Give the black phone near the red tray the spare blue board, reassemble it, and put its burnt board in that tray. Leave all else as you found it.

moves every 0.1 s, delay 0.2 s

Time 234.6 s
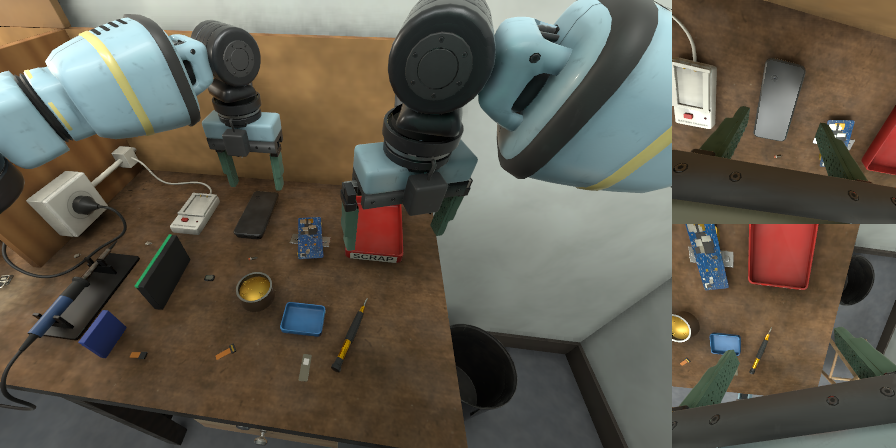C546 R520569316498599512598500522105e592532282 L464586360500600499599500487076e414535302 E508545

R501500507517501504497e515499493
R500499507517501504500
R501498506517500504497 L500499500
R501499506517500504500
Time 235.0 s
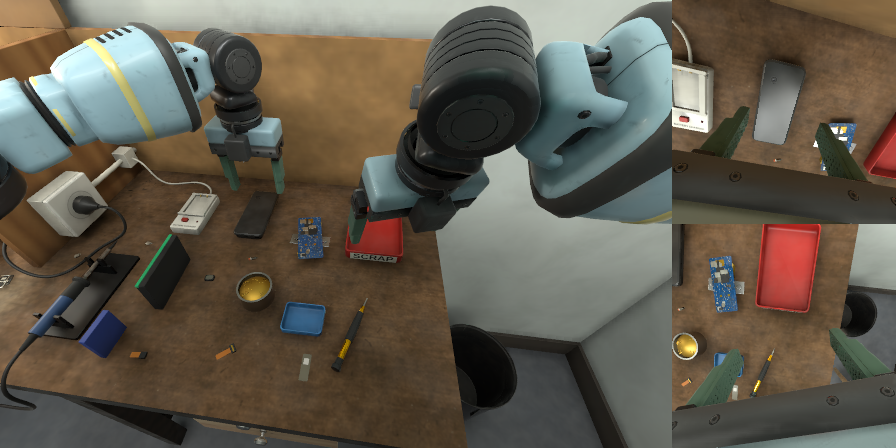C546 R521569319492593537598500521099e599532279 L464586360500600500599500487076e413535302 E508545

R501499507517500504497
R501499506517500504500
R501499505517500504497
R501498506517500503500
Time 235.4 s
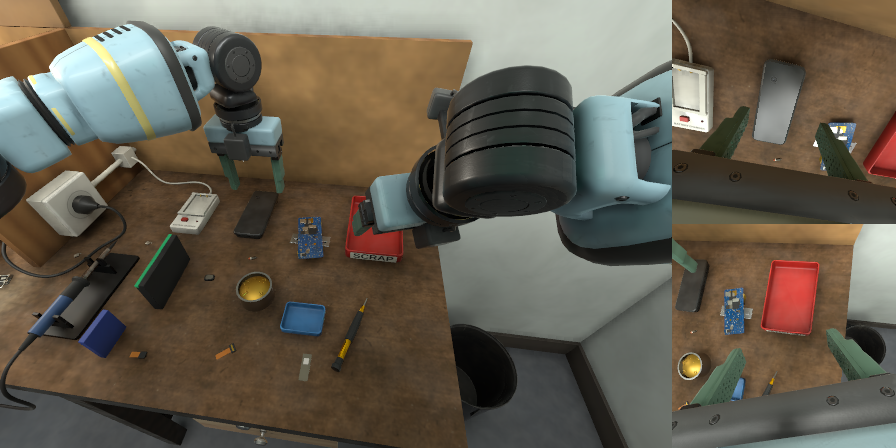C546 R521568322487579560598500521093e604535276 L464586360500600500599500487076e413535302 E508545

R501497506517500503497
R501498506518500504500
R501498505518500504497
R502497504517500504500
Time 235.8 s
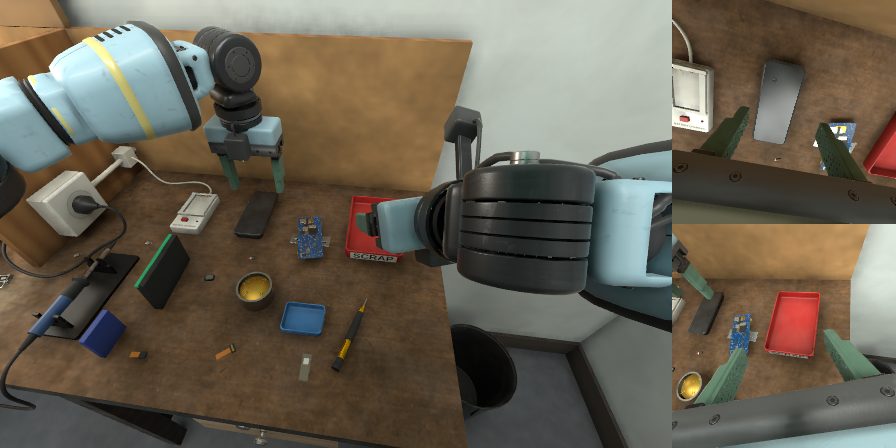C546 R522567324483560578598500521087e608540274 L464586360500600500599500487076e413535302 E508545

R502496505517500504497
R501497505517500503500
R501497504517500503500
R501496504518500504500
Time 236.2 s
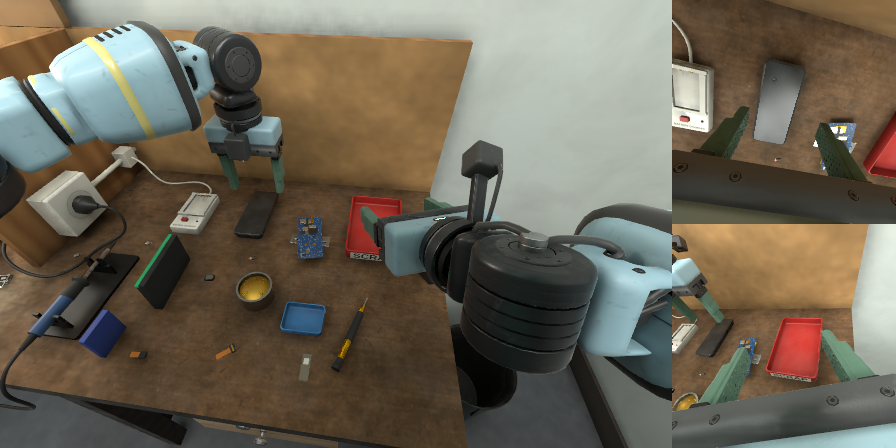C546 R522566326480536591598500521081e610547273 L464586360500600500599500487076e413535302 E508545

R502497503518500504495
R502497503516500504500
R501497503514500503500
R500498501508500501500
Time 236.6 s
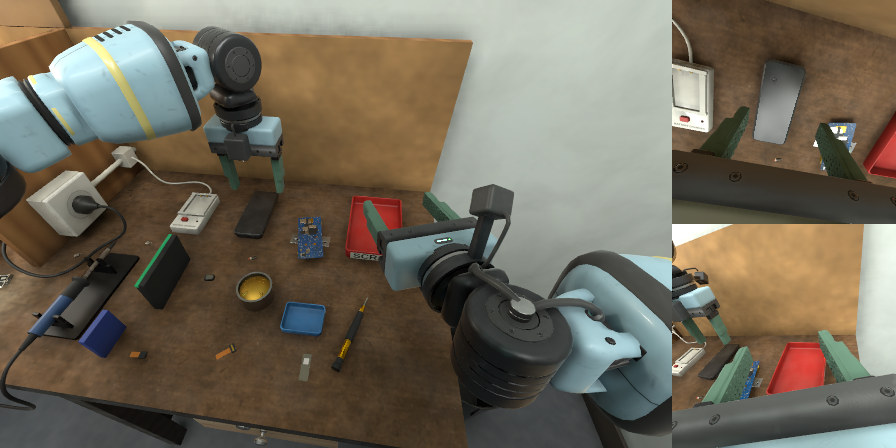C546 R523564328479510597598500521076e611555271 L464586360500600500599500487076e413535302 E508545

hold
hold
hold
L498505494
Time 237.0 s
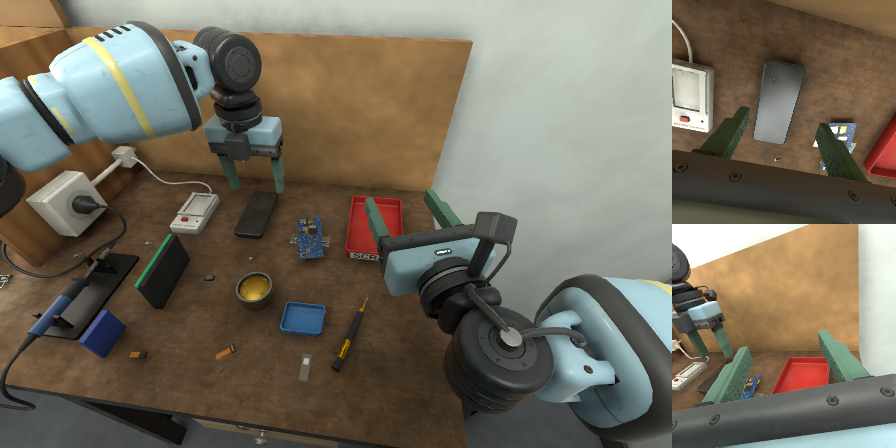C546 R523564328479500598598500521076e611557270 L464586360500600500599500487076e413535302 E508545

L495511487
L491517482e480504494
L491520480
L494520485
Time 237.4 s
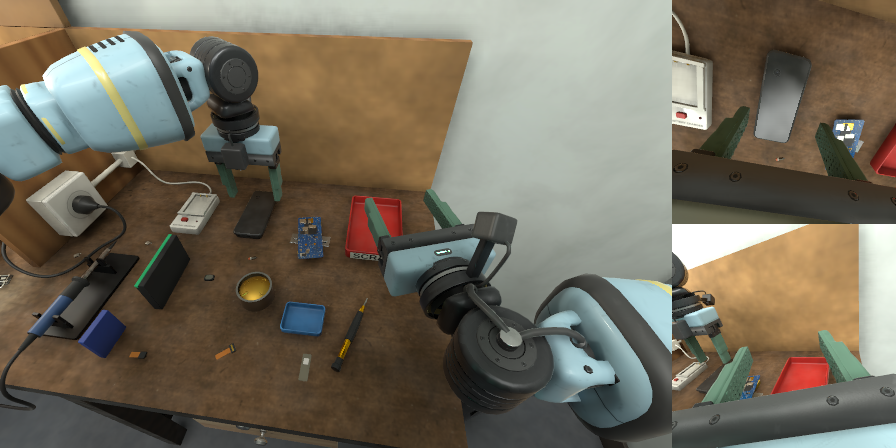C546 R523564328479500598598500521076e611557270 L462591355500600500599500487076e408536300 E508545

L497520493
L499516498
L500511500
L500506500
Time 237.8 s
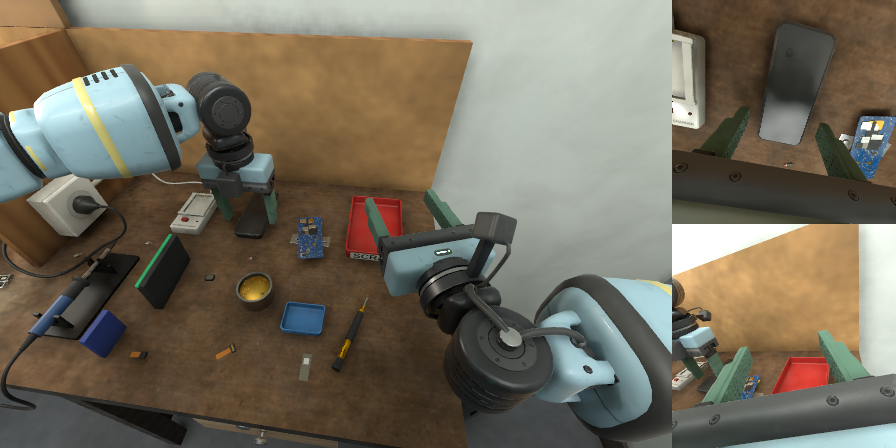C546 R523564328479500598598500521076e611557270 L461599351500600500599500487076e403540299 E508545

hold
hold
L500500500500500500460
L500500500500500500460
L500500500500500500460
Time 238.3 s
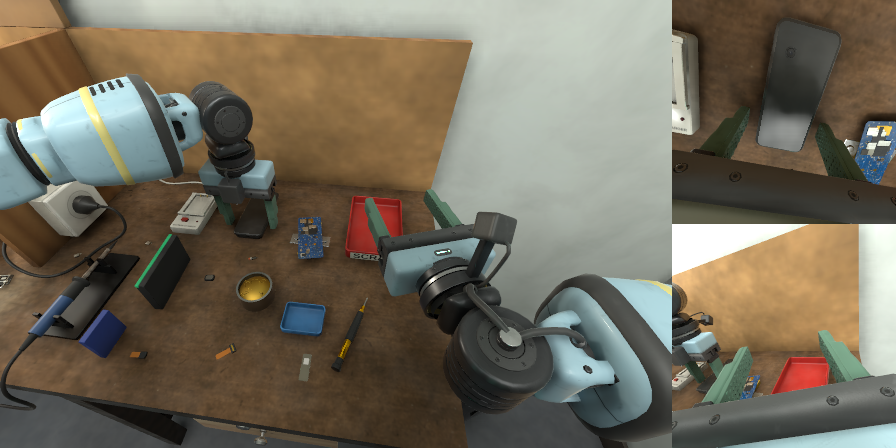C546 R523564328479500598598500521076e611557270 L461601351500600500599500487076e404541299 E508545

L500500500500500500460
L500500500500500500490
L500500500500500500490
L500500500500500500490
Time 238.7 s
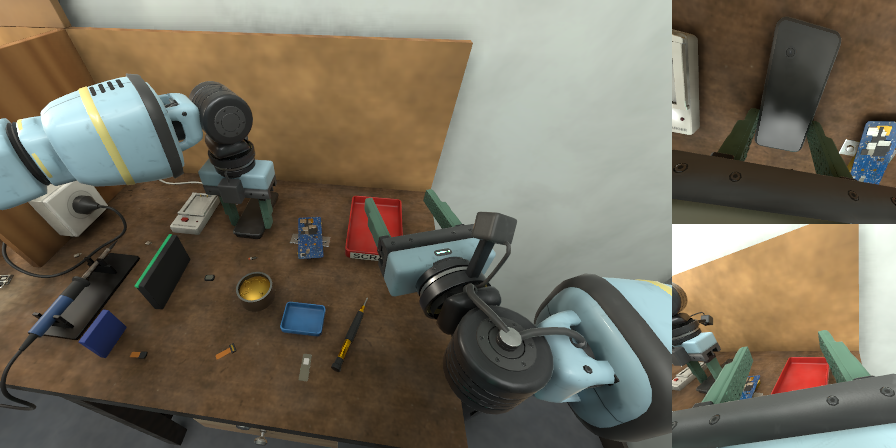C546 R523564328479500598598500521076e611557270 L461601351500600500599500487055e404541299 E508545

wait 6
R500501500 L500489500
L500477500
R500501500 L500464500
L502457499e503477500
L508453496500499500500
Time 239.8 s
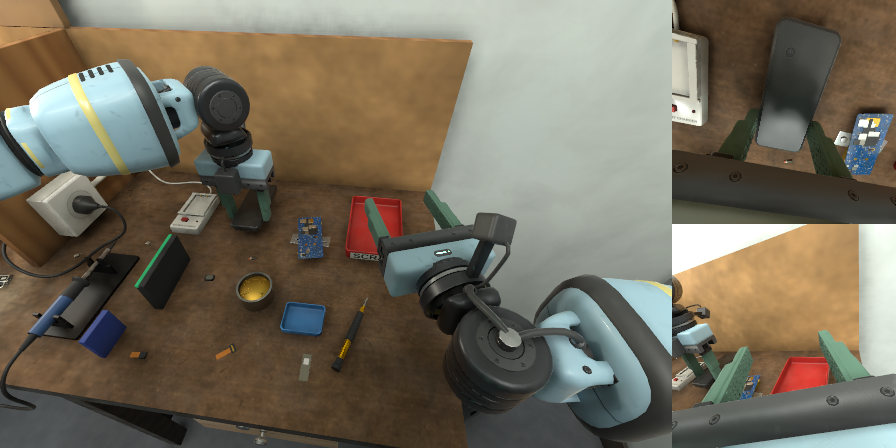C546 R523564328479500598598500521076e611557270 L461592351500600500599500487055e403537298 E508545

L516455492500498500500
L525462487500496500500
L533468484500495501500
L537471482500494500500
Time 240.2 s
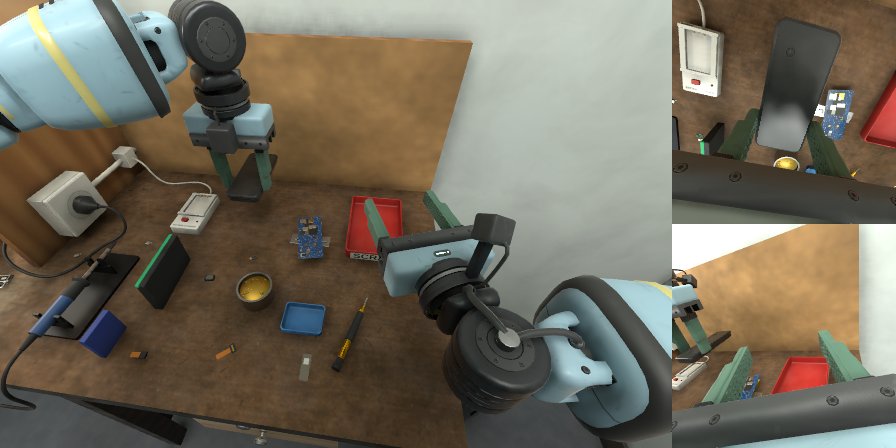C546 R523564328479500598598500521076e611557270 L467573348500600500600500490055e408528299 E508545

L539473482500494500500e525482503
L540476481500494500500e528483503
L541479480500494500500e529485502
Re501497500 L542483479500494500500e531487500
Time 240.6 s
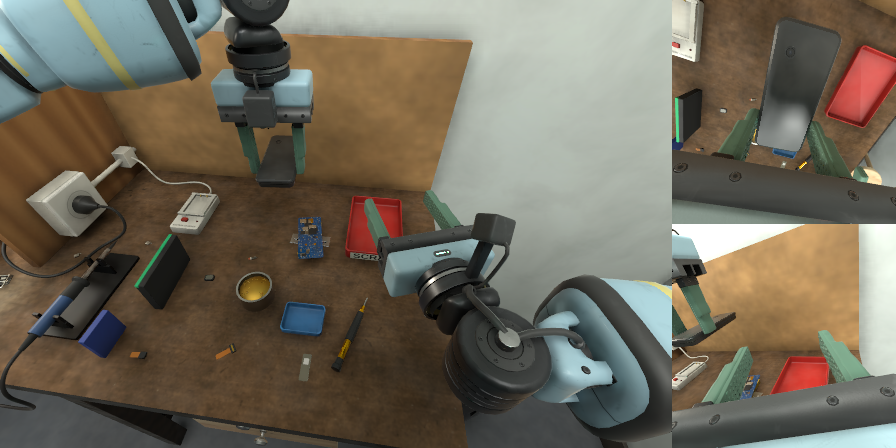C546 R523564328479500598598500521076e611557270 L484560340500600500600500500055e419520301 E508545

L543486479500493500500e533490501
L544490479500493499500e534491500
L544495478500493499500e534493499
L544498479500493500500e536494497
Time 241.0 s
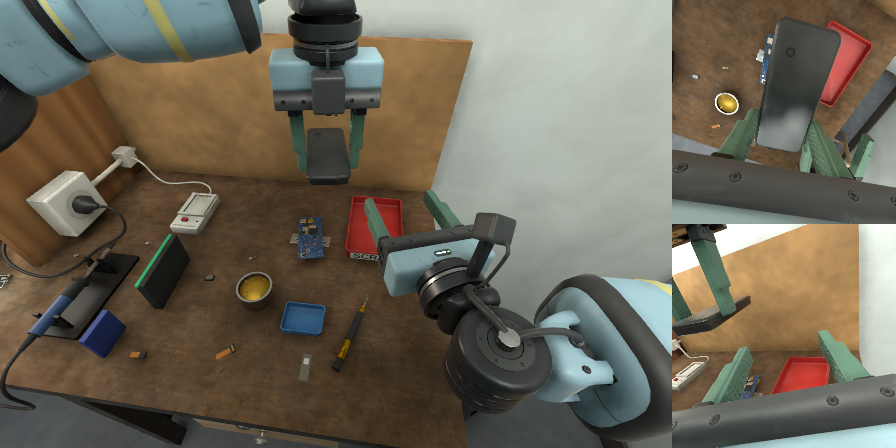C546 R523564328479500598598500521076e611557270 L504554330500600500599500510055e434515301 E508545

L542499480500494500500
L535500483500495500500
L525500488500496500500
L513500494
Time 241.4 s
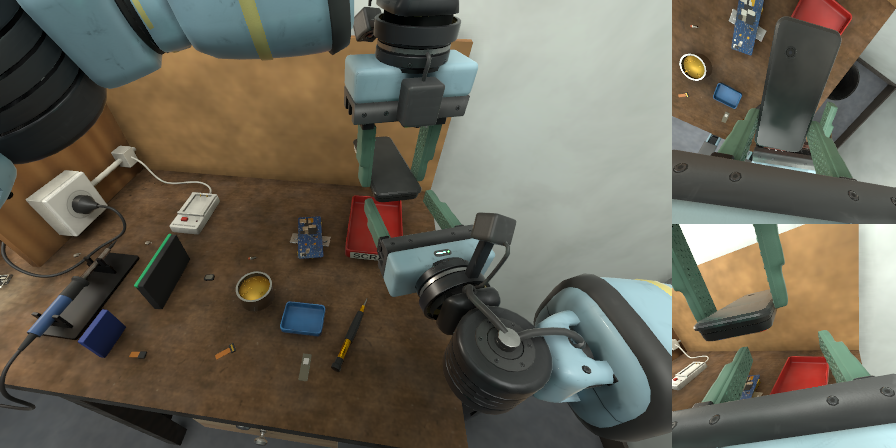C546 R523564328479500598598500521076e611557270 L521553322499600500598501519055e449513300 E508545

hold
R500500500 L500500500500500499500
hold
hold
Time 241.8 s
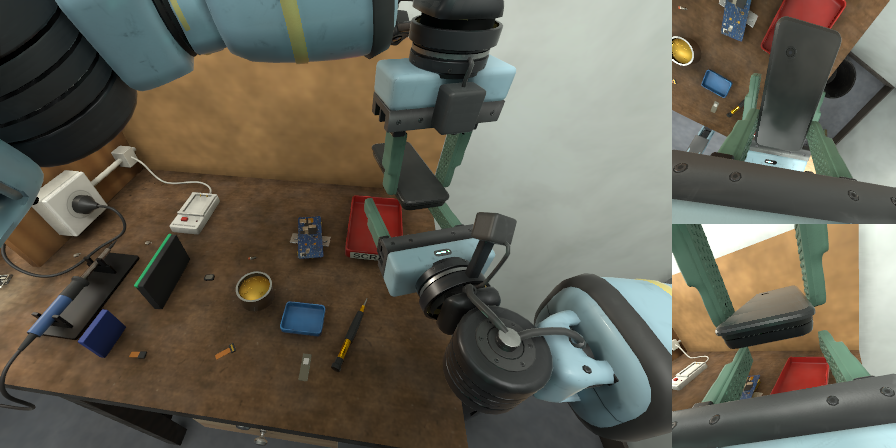C546 R523564328479500598598500521076e611557270 L525554320500600499598500521055e452513299 E508545

hold
R500500500501500501500 L500506500
L500512500
R500501500501500500500 L499514499
R500500500 L499513499
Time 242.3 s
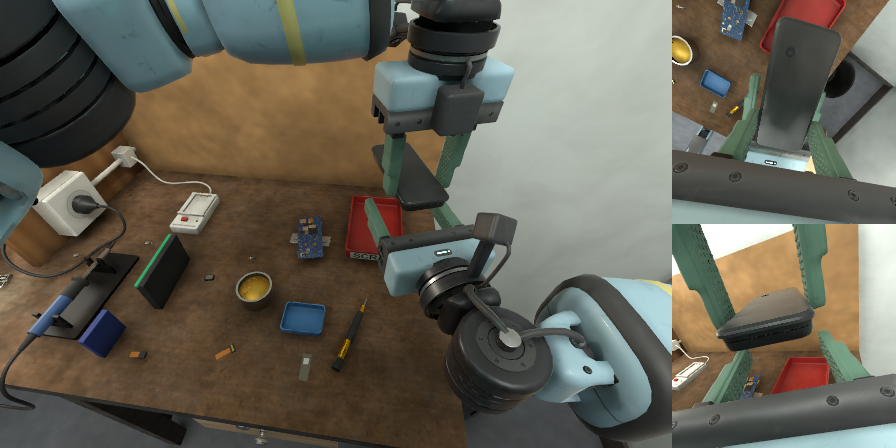C546 R523564328479499598598500521076e611557270 L525556320500600499598500521055e451515300 E508545

L500512500
L500510500
L500505500
hold
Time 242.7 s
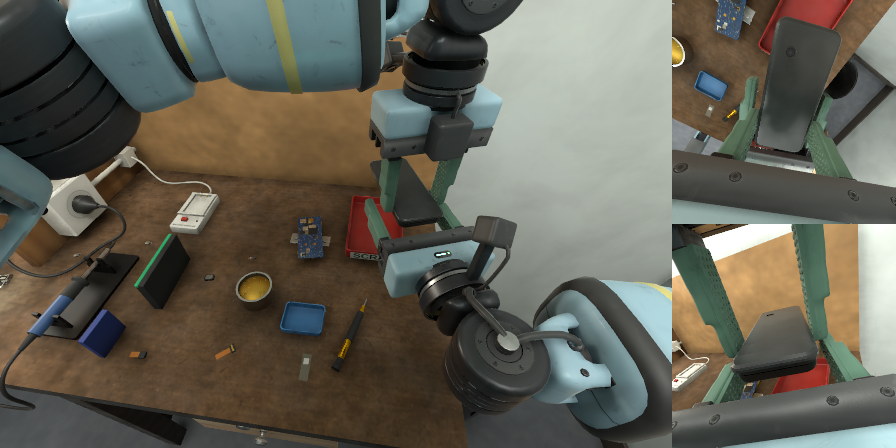C546 R523564328479499598598500521076e611557270 L525561320500600499598500521055e450518301 E508545

hold
R500500500500500500460 L500500500
R500500500500500500460
R500500500500500500460
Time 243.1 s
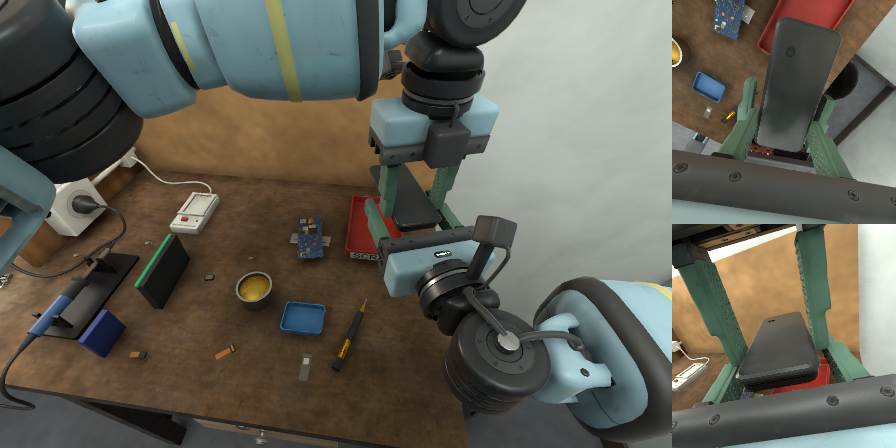C546 R523564328479499598598500521070e611557270 L525562320500600499598500521055e450518301 E508545

R500500500500500500460
R500500500500500500490
R500500500500500500490
R500500500500500500490
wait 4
L500497500
L500495500
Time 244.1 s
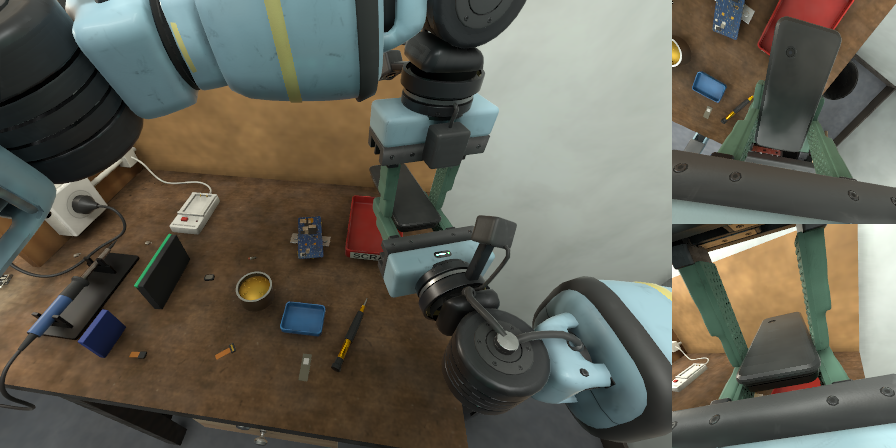C546 R523564328479499598598500521052e611557270 L525562320500600499598500521055e450518301 E508545

L500494500e501493498
L500495500
L500494500
L500495499
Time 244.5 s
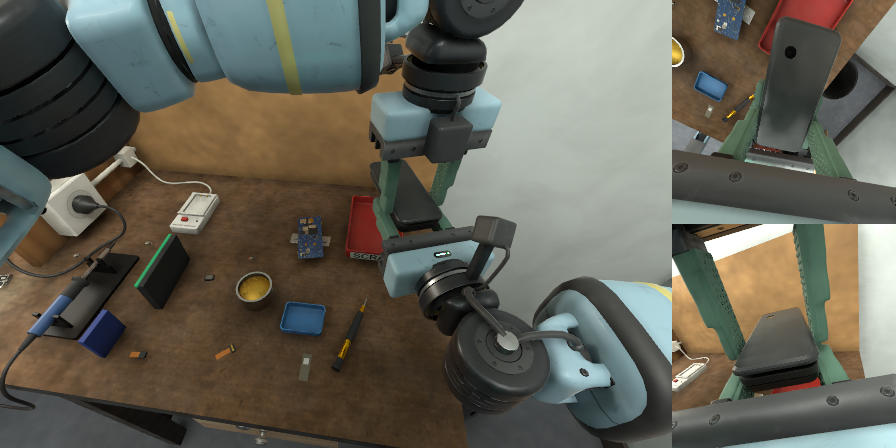C546 R523564328479499598598500521052e611557270 L525560320500600500598500521055e450516300 E508545

hold
hold
hold
L500496500
L500491500
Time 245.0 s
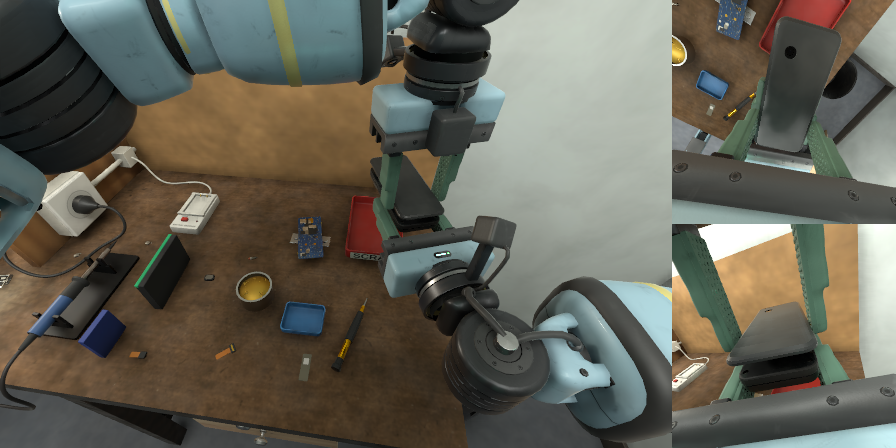C546 R523564328479499598598500521052e611557270 L525559320500600499598500521055e451515300 E508545

L500489500
L498490501
L489494505500502500500
L478498511500503500500
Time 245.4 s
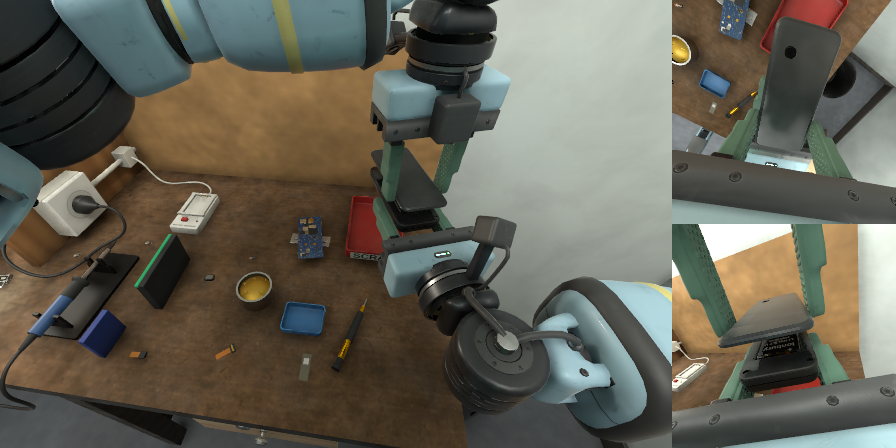C546 R523564328479499598598500521052e611557270 L524555320500600499598500521055e451514299 E508545

L467500517500505500500
L459501520500507500500e466503504
L455502522500507500500e462503502
L454504522500507500500e463505501
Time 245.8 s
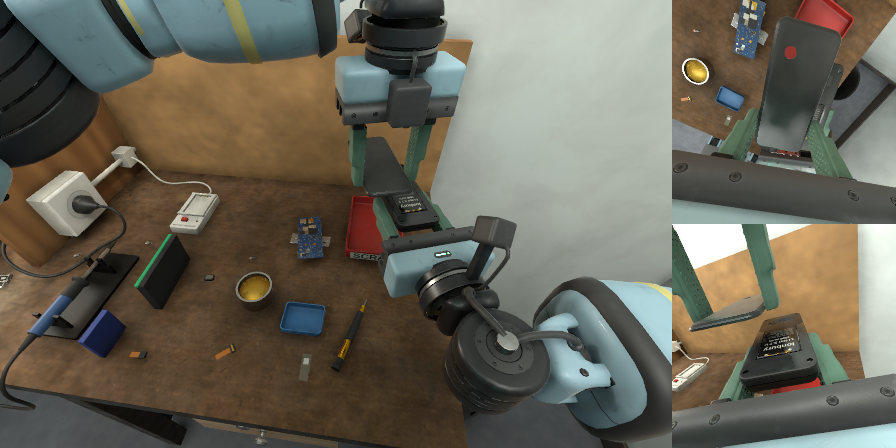C546 R523564328479499598598500521052e611557270 L511554326500600500599500514055e439515301 E508545

L454509522500507501500e465508500
L455514522500507501500e466512499
L457517521500507500500e467514498
L458520521500506500500e470512497
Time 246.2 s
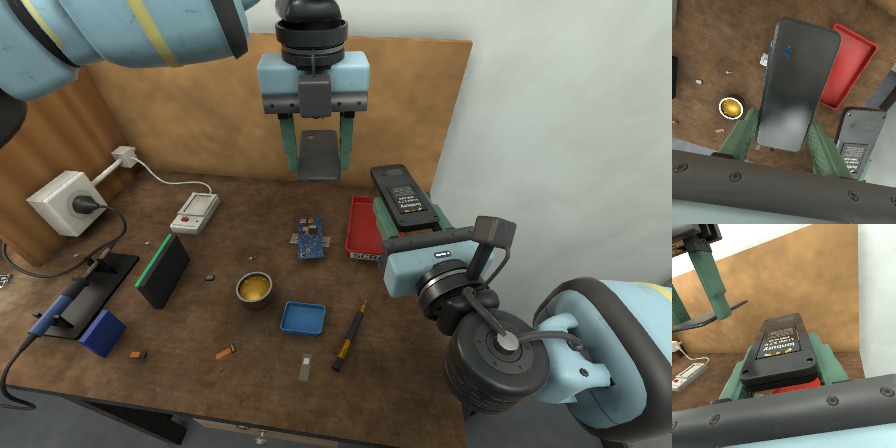C546 R523564328479499598598500521052e611557270 L491558336500600499600500503055e423518301 E508545

L459523520500506500500
L460527520501506500500
L463530519501506500500
L466532517500506500500
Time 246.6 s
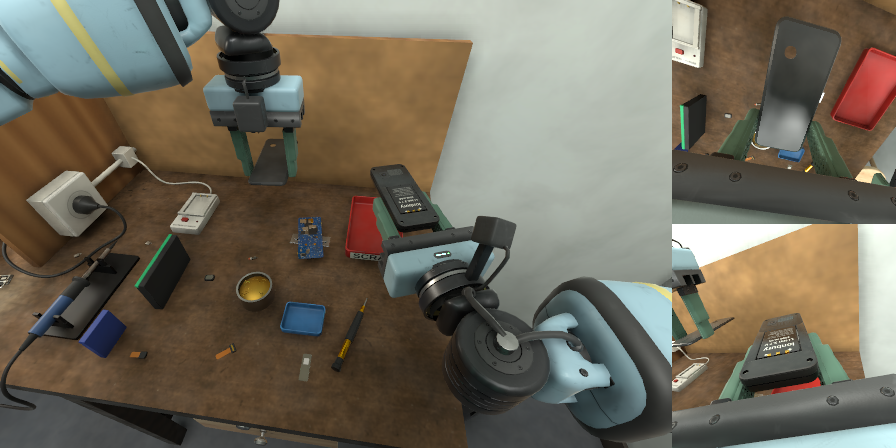C546 R523564328479499598598500521052e611557270 L472568345500600500600500493055e410525300 E508545

L475536512500504501500
L485539508e491516498
L494541504e496516500
L498541501e497518500
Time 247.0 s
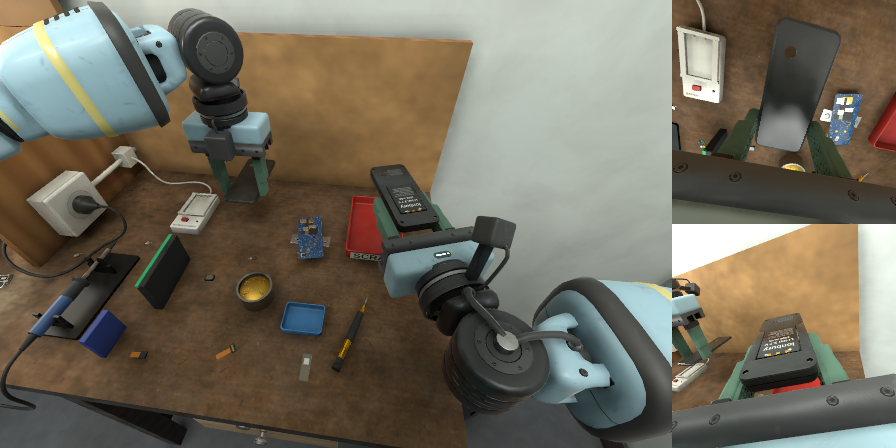C546 R523564328479499598598500521052e611557270 L461584351500600500599500487055e404533299 E508545

L500536500e499516500
L500528500
L501519500
L500513500
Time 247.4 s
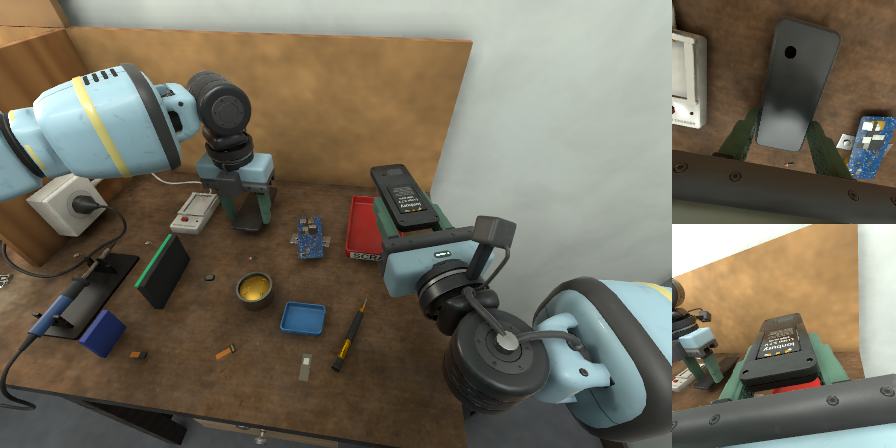C546 R523564328479499598598500521052e611558270 L460600351500600500599500487055e404540299 E508545

L500505500
L500503500
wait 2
L500503500500500500517
hold
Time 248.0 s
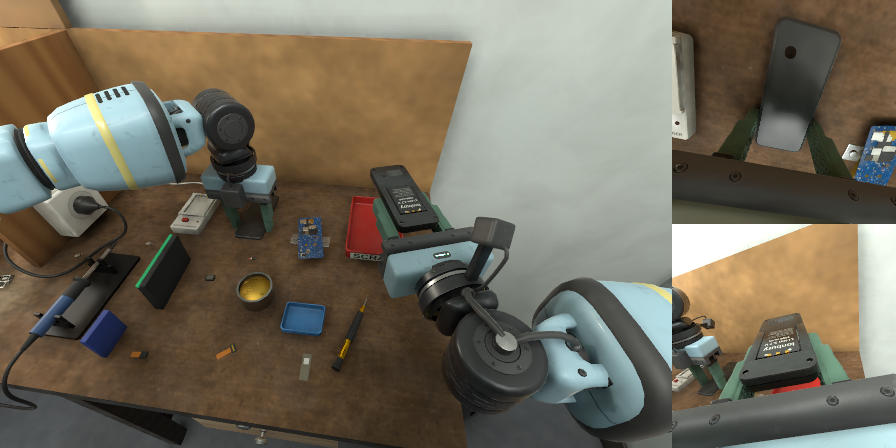C546 R523564328479499598598500521052e611558270 L460603351500600500599500487055e404542299 E508545

hold
hold
L498497500
L498487500
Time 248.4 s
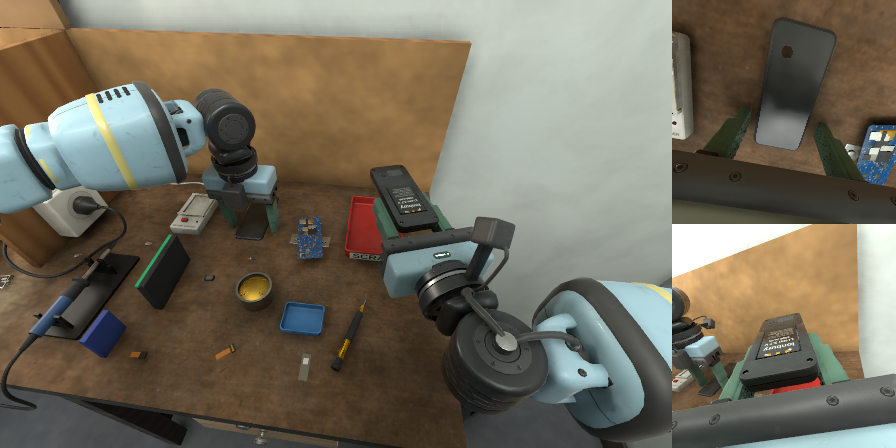C546 R523564328479499598598500521052e611558270 L461603351500600500599500487072e404542299 E508545

L500471500
L501458499
L503452498e503475500
L508451496
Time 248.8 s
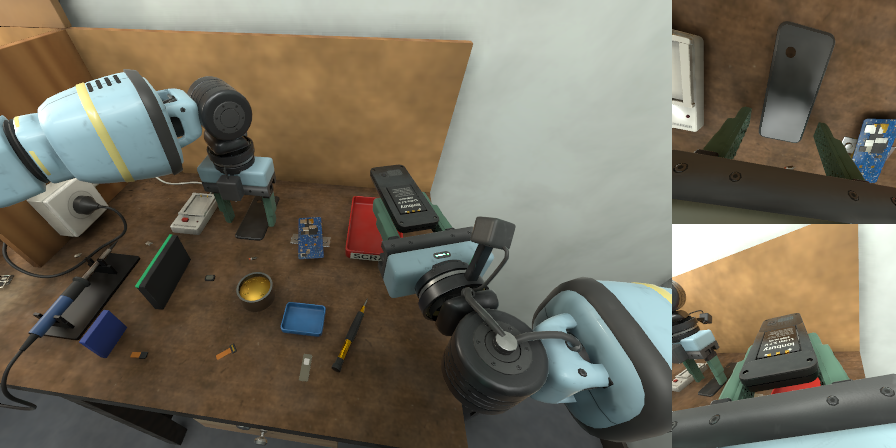C546 R523564328479499598598500521052e611558270 L461594351500600500599500487072e404537299 E508545

L518456493499498500500
L529463489499495500500
L536469486500494500500
L539472485500493500500e526481504
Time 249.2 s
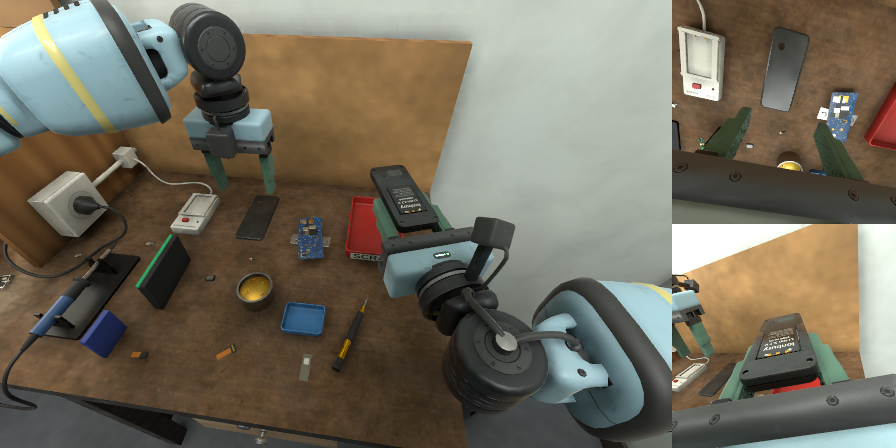C546 R523564328479499598598500521052e611558270 L466574349500600500599500489072e409528300 E508545

L541475484500493500500
L543477483500494500500
L544482483500493500500
L545486483500493500500
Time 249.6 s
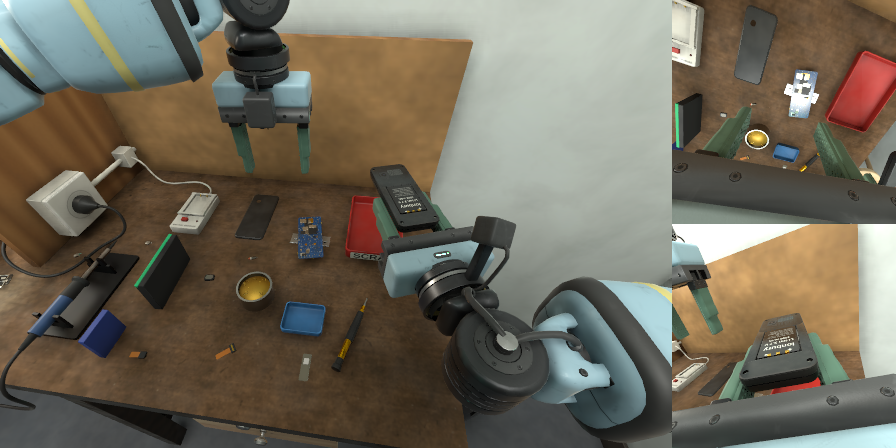C546 R523564328479499598598500521052e611557270 L484562342500600500600500500072e421520301 E508545

L546491483500493500500e537490500
L547495482500492500500e537492498
L547498482500492500500e539494497
L546500482500493499500
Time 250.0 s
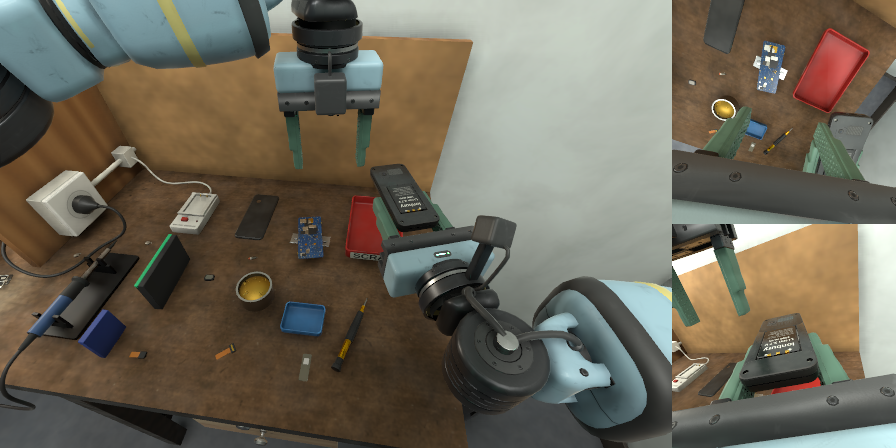C546 R523564328479499598598500521052e611557270 L504556334499600500599501511072e438516302 E508545

L537504486500495499500
L521512492500497500500
L509515497
L502514500
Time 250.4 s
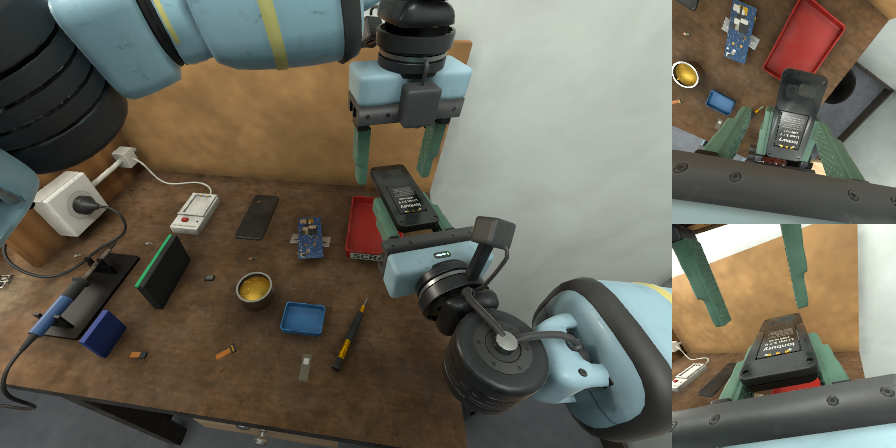C546 R523564328479499598598500521052e611558270 L522557328500600500598500520072e451517301 E508545

L500509500
hold
hold
L500500500500500500460
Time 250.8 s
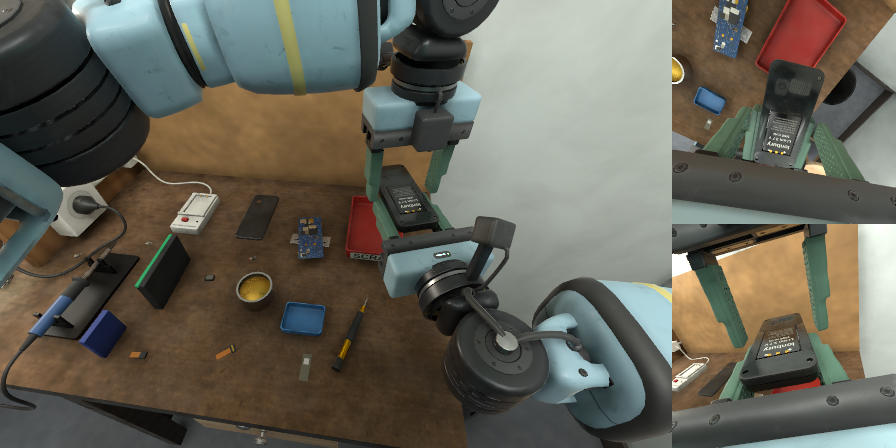C546 R523564328479499598598500521052e611558270 L523563327500600500598500521072e451519301 E508545

L500500500500500500460
L500500500500500500460
L500500500500500500460
L500500500500500500490
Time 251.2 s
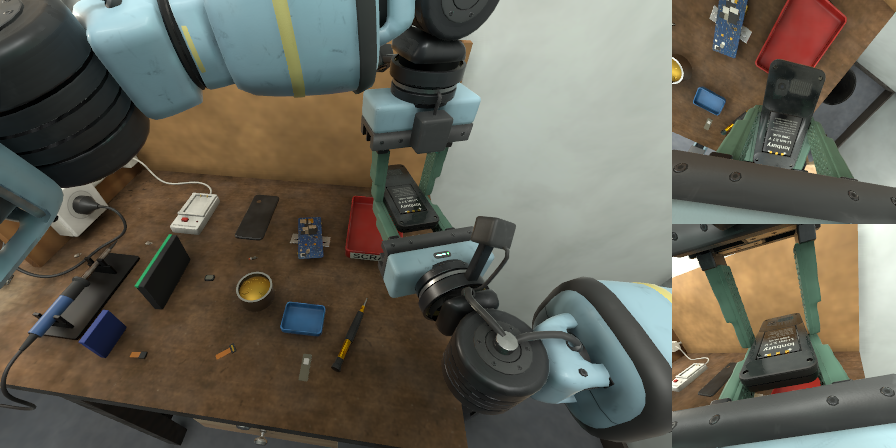C546 R523564328479499598598500521052e611558270 L523563327500600500598500521052e451519301 E508545

L500500500500500500490
L500500500500500500490
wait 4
R500500500500500500524
hold
hold
hold
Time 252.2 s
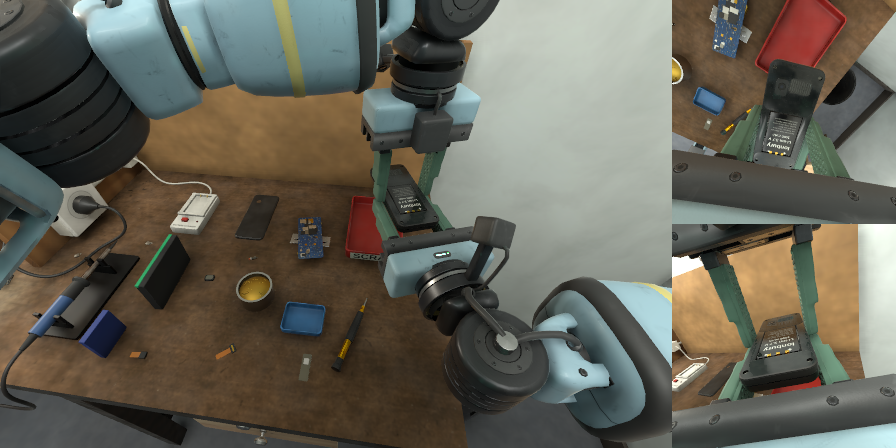C546 R523564328479499598598500521068e611558270 L523563327500600500598500521052e451519301 E508545

hold
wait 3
L500492500
L500485500
L500482499
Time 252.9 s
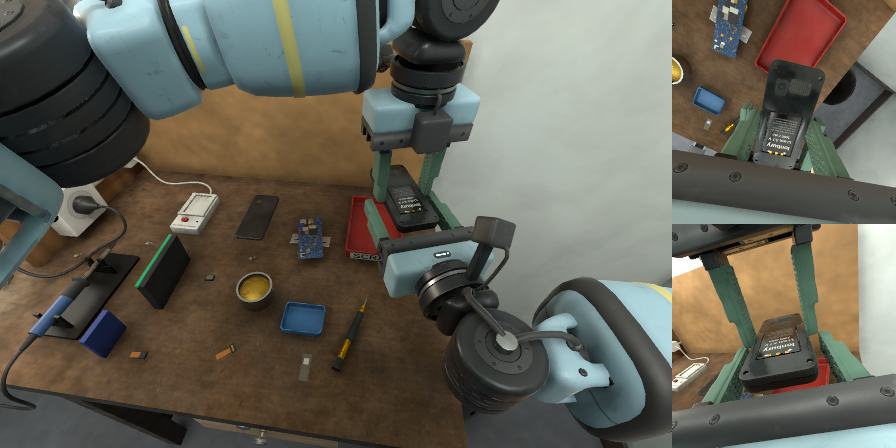C546 R523564328479499598598500521076e611558270 L523561327500600500598500521052e451518301 E508545

R502500500 L500484500
R512500501 L500490500
R525500501 L501497498
R538500502 L502500490500504500500
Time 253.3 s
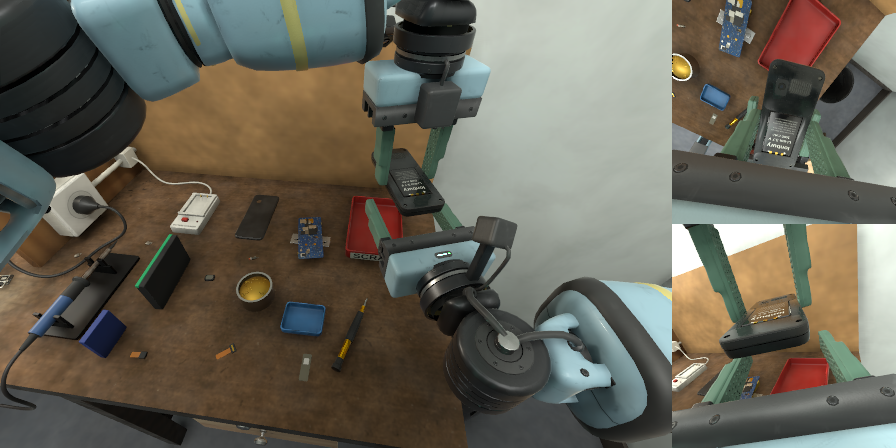C546 R525564329479499598598500521076e613557269 L523555327500600500598500521052e452516300 E508545

R546500503e537488464 L503500481500509500500e495497499
R550500503e537486459 L504504472500514500500e494497500
R551500503 L505509466500517500500
R551500503 L505517463499516500500
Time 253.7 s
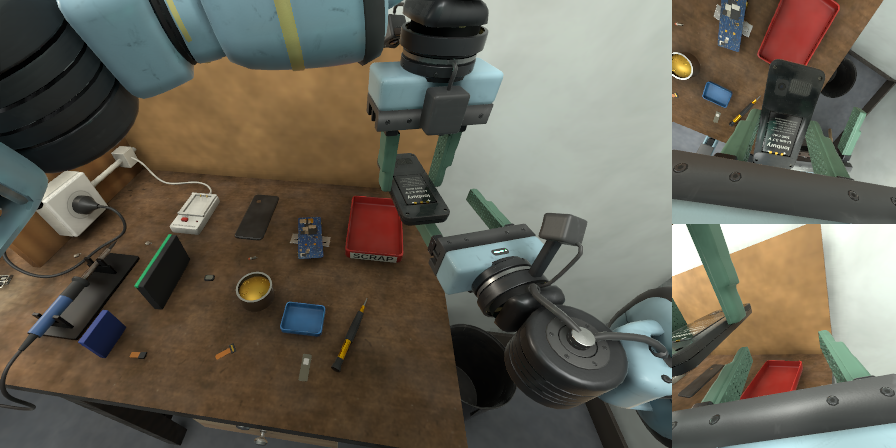C546 R544564330479499598598500521076e628553254 L524556319500600500600500508052e451515300 E508545

R549500503 L505526463499515500500
R540501503 L505535466500515500500
R530500502 L505541471500514500500e503517504
R517500501 L503543478499510500500
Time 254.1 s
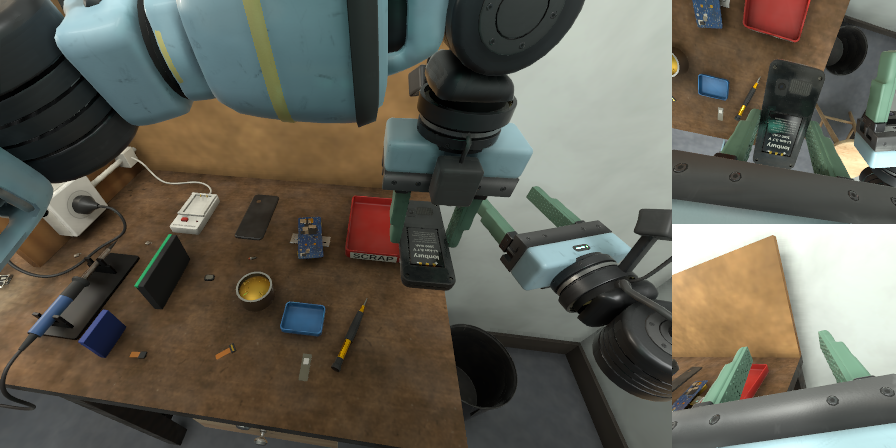C546 R565564331479499598598500521076e639550235 L527567303500600500599500484052e449520302 E508545

L502543485499506500500
L501543493500503500500
R499500501 L501542498
L500536500e500518502
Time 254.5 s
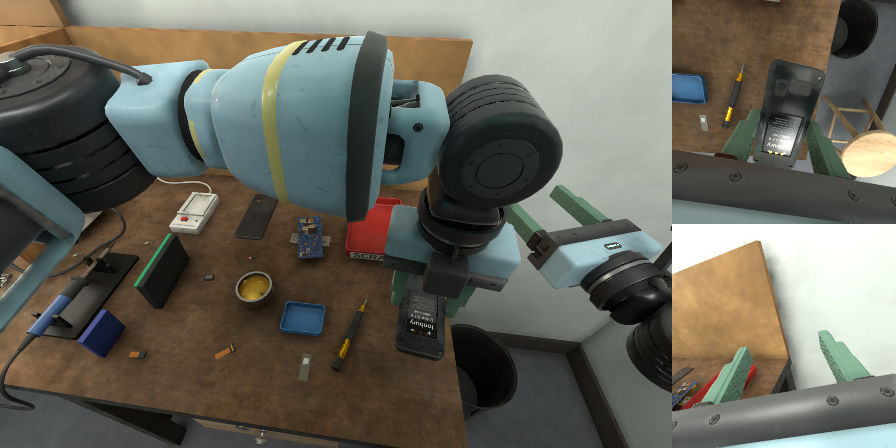C546 R569564331479499598598500521076e640549231 L528586296500600500596500473052e451529303 E508545

L500529500e499512501
L500520500
L500513500
hold
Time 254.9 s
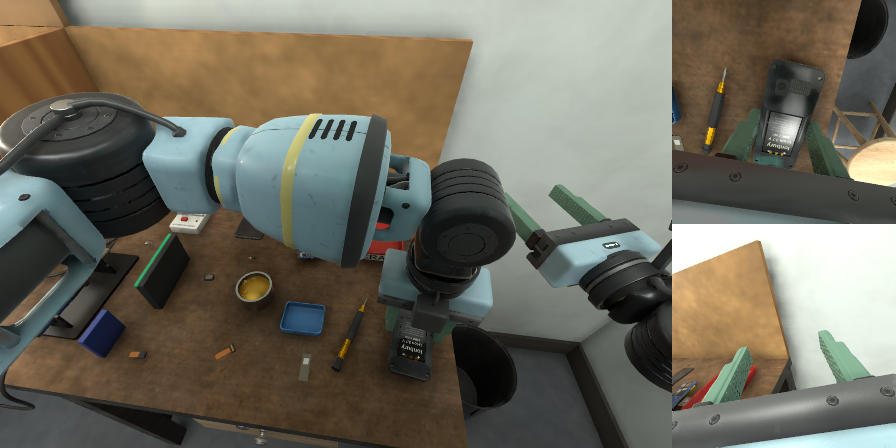C546 R569564331479499598598500521076e640549232 L528599296500600500596500473052e451536304 E508545

hold
L500502500500500500517
hold
hold
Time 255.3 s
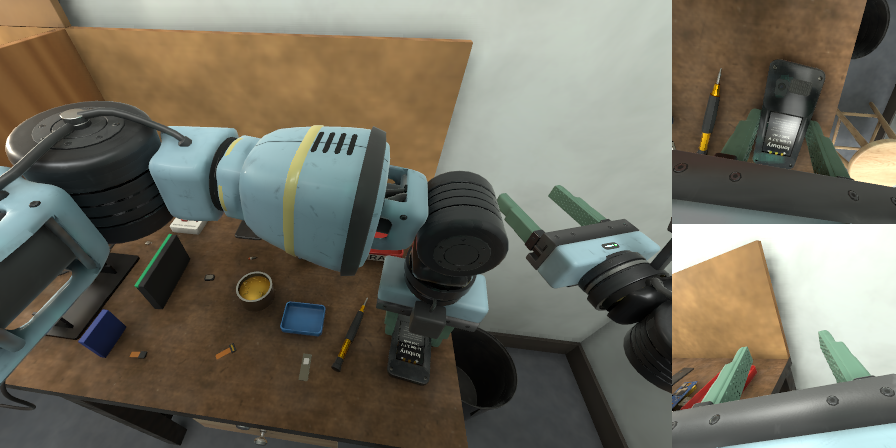C546 R569564331479499598598500521076e640549232 L528600296500600500596500473053e451537304 E508545

hold
L499498500
L499488500
L500476500
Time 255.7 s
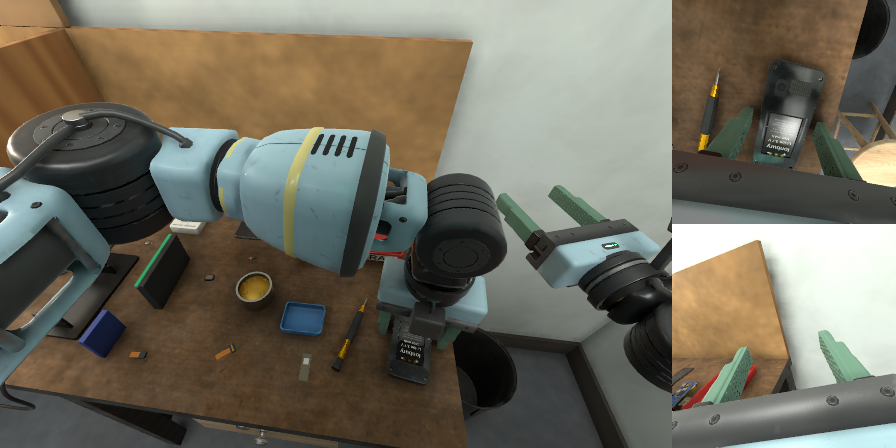C546 R569564331479499598598500521076e640549232 L528601296500600500596500473069e451537304 E508545

L500464500
L499456500500500500497
L497459501e499475497
L494468502500501501479
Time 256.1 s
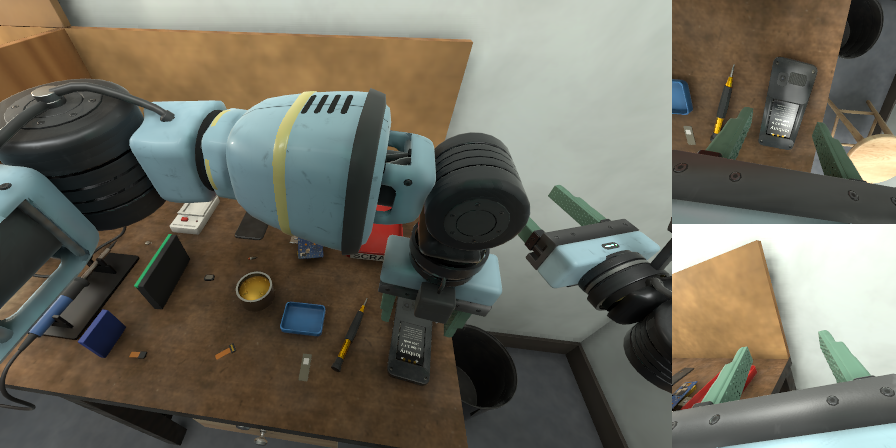C546 R569564331479499598598500521076e640549232 L528586296500600500596500473066e450530303 E508545

L488481504500503501500
L481492506499505500480
L476498508499507500500
L473501508500507500500
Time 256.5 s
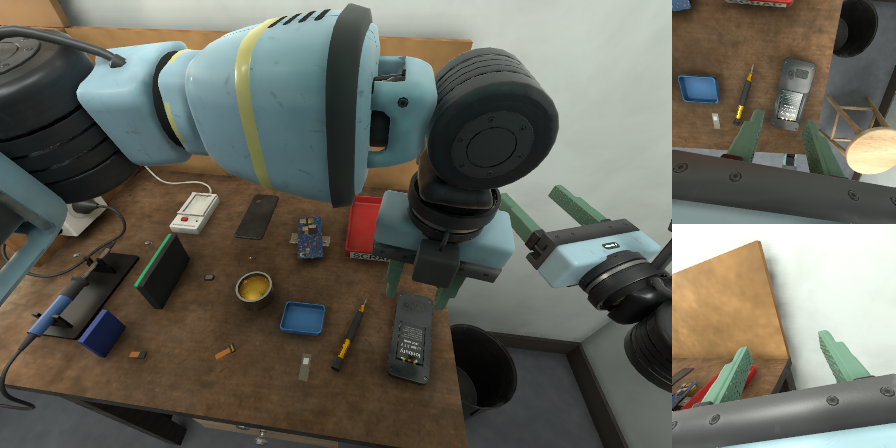C546 R569564331479499598598500521076e640549232 L522576298500600500595500469032e445524303 E508545

L472509509500507500500
L473518509500507500500
L483523505500505500500
L494522502e494509501
